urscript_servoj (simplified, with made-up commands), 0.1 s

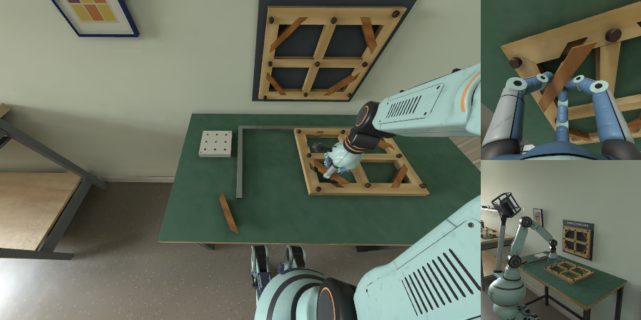R joints 17 4 122 4 43 25, 344 -112 48, 2 -1 -100, 71 -70 2, 15, tips 0 -21 147, 8 9 143, -9 9 143. Torso joints 183. Base. Camera 49 211 560, 55 1 -83, 1 -100 0
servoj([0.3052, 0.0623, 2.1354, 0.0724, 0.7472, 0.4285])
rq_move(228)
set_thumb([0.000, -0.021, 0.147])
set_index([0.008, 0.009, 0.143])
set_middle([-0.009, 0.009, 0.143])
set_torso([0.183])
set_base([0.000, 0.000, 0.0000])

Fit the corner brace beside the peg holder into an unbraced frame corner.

servoj([0.2991, 0.0621, 2.1389, 0.0586, 0.7403, 0.4444])
rq_move(255)
set_thumb([0.000, -0.010, 0.142])
set_index([0.005, 0.003, 0.140])
set_middle([-0.006, 0.003, 0.140])
